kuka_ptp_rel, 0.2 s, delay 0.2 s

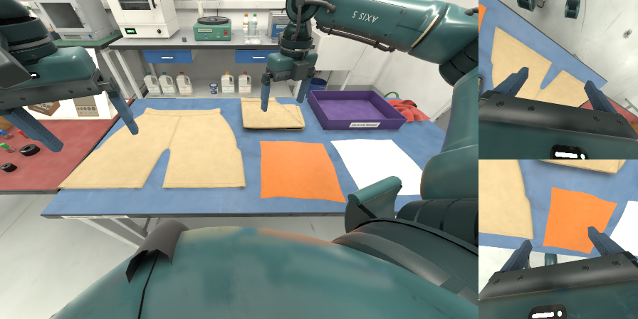R joints 116 58 -102 99 -75 98 -140, 453 -305 234, 0 0 -100, 0 -100 0, 110. L joints 119 36 -93 105 -63 98 -110, 398 125 289, 0 0 -100, 0 100 0, 110. Torso joints 346. Base. Head -22 49. Camera 103 -30 471, 61 -24 -75, -37 -93 0

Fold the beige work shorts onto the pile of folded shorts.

R: PTP_REL {A1 0.02, A2 0.02, A3 0.01, A4 0.05, A5 0.00, A6 0.01, A7 0.04}
L: PTP_REL {A1 0.02, A2 0.03, A3 0.01, A4 0.05, A5 0.01, A6 0.00, A7 0.02}
SET_base({forward 28.5, left -19.4, turn_left 0.00})
